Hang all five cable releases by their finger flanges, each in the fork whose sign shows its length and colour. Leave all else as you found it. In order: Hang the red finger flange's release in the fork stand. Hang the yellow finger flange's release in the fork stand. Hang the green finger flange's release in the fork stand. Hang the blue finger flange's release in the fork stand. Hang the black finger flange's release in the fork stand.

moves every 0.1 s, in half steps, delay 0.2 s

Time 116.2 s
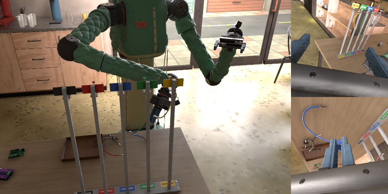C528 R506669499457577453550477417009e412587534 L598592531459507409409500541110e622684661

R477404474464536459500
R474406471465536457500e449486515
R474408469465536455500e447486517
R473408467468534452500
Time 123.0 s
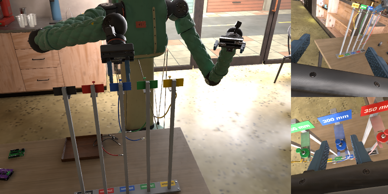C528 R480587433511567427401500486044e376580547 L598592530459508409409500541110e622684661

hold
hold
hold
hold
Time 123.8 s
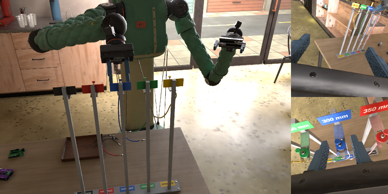C528 R480587433511567427401500486044e375581547 L598592530459508409409500541110e622684661

hold
hold
hold
hold
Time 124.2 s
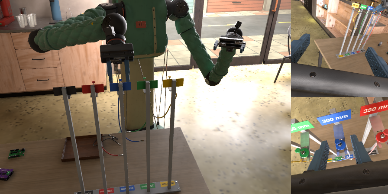C528 R480587433511567427401500486044e375581547 L598592530459508409409500541110e622684661

R497494532
R493496564
R485502599500500498500
R481512619501502496500
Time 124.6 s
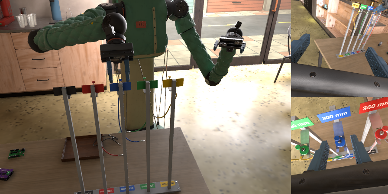C528 R479587437511567427401500486044e374581548 L598592530459508409409500541110e622684661

R477528626502506492500e444518540
R476542624503512486475e438520545
R475554619507518479500e440524548
R471564616508522473500
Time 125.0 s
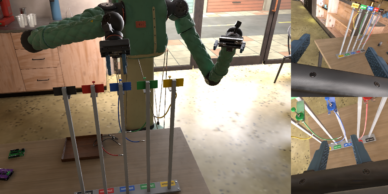C528 R475590460511567426401504489044e362583556 L598592531459508409409500541110e622684661

R471570610509524469500
R469578608509526469500
R470582602509526469500
R471584598509526469500e450520556
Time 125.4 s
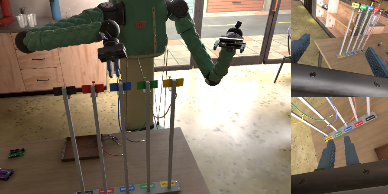C528 R469604482513568428403524505019e348588568 L598592530459508409409500541110e622684660

R472592594512526468500e454518557
R471592590511526470500e459514554
R472596584509526471500
R471600580509528471500
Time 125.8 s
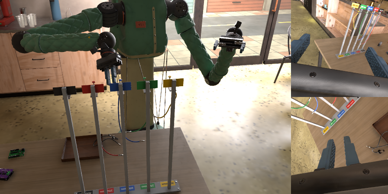C528 R462622502515569430413543524019e337592581 L598592531459508409409500541110e622685660

R471604571511528470500
R472610567511526470500
R474614560511526472500
R476618550511528472500e485520527
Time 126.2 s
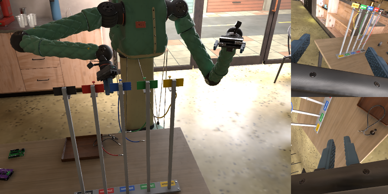C528 R456643517516571431431558543019e329595592 L598592530459508409409500541110e622685660

R480620532508526473500e499526514
R484624517507522477500
R491614496506516485500
R497592477504510491500
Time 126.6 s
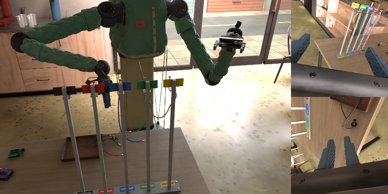C528 R451669525518572433453566558019e325598599 L598592531459508409409500541110e622685660

R503568468
R505544470500502498500
R504520482
hold
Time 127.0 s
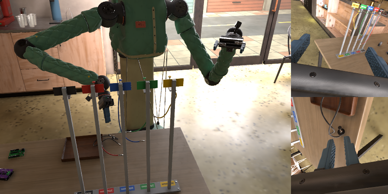C528 R451687520518573434460567563019e328607598 L598592530459508409409500541110e622684660

hold
hold
L502498502
hold
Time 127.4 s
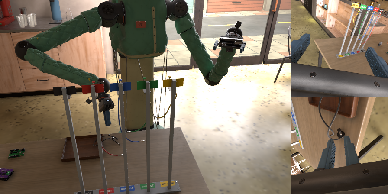C528 R451689519518573434461567563019e329609597 L598592531459508409409500541110e622684660

R502498500
R500498500
hold
hold
R502496502
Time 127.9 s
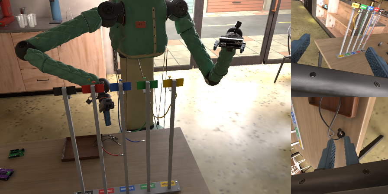C528 R451689518518573434461567563019e329609597 L598592530459508409409500541110e622685660

hold
R503504497
R504516484
R506526475500500498500e519520482
R509532471e523524479
R508530473e525526479
